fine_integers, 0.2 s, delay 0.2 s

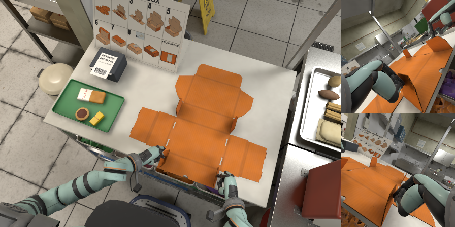R 353 -191 60, 30 42 -86, 94 2 34, 0, tips 18 37 68, 14 43 105, 5 37 62. L 356 27 57, 27 -36 -89, -83 38 -41, 0, tips 18 -37 67, 15 -37 104, 5 -37 62. Base. Camera 182 -88 978, 35 15 -93, 36 -93 -2
35309,-19136,6020,-20016,-21929,-8135,0,1785,3705,6762,1394,4309,10546,498,3661,6239,35566,2665,5687,-15668,25722,-7147,0,1804,-3701,6735,1491,-3744,10361,497,-3663,6241,0,0,0

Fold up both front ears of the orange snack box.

35419,-16426,5306,-18519,-25477,-6347,0,1787,3731,6788,1519,3672,10295,494,3591,6276,35643,-140,3026,-13806,26279,-4349,0,1804,-3733,6727,1393,-4137,10457,486,-3593,6276,-7,5,1
